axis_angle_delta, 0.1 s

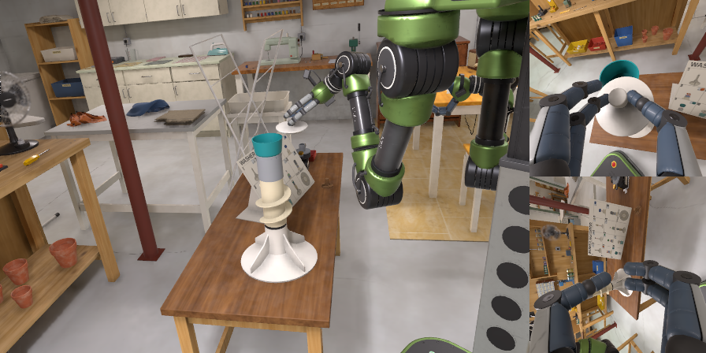R 353 -378 438, 77 30 -56, -41 -44 -80, 16, tips 0 -17 130, 12 16 131, -12 16 131. L 526 124 504, 52 65 -56, 59 -74 -31, 27, tips 0 21 145, 12 -30 146, -12 -16 151. Base. Camera -331 969 852, 70 -58 -41, -67 -74 -10

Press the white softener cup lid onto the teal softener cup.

right position: 0.0 0.0 0.0; rotation: -0.94 0.34 -0.02 0.1; gripper: 1.6; thumb: 0.0 0.0 0.0; index: 0.0 0.0 0.0; middle: 0.0 0.0 0.0
left position: 3.8 4.3 -0.4; rotation: 0.60 0.80 0.00 2.1; gripper: 1.2; thumb: 0.0 -1.1 -0.3; index: 0.0 0.0 0.0; middle: 0.0 1.5 -0.6
base: 0.0 0.0 0.0
